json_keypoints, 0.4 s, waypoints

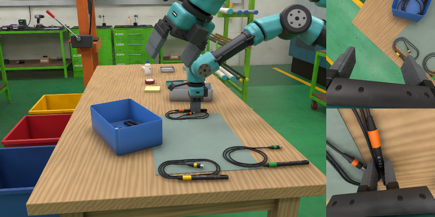R 783 -307 14, 0 0 -100, 5 -100 0, 17. L 884 223 331, 51 -18 -84, -74 -60 -31, 94. Camera 883 912 445, 3 -94 -33, -100 -2 -1
{"right": {"points": [783.5, -306.7, 133.7, 782.1, -288.4, 13.7, 784.0, -325.7, 13.8]}, "left": {"points": [823.5, 244.6, 431.7, 842.5, 188.3, 312.9, 926.3, 256.8, 348.5]}}

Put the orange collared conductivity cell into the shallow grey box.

{"right": {"points": [714.8, -306.9, 134.1, 712.9, -289.4, 14.1, 714.7, -324.9, 14.2]}, "left": {"points": [823.5, 244.5, 431.5, 842.6, 188.2, 312.7, 926.4, 256.9, 348.3]}}
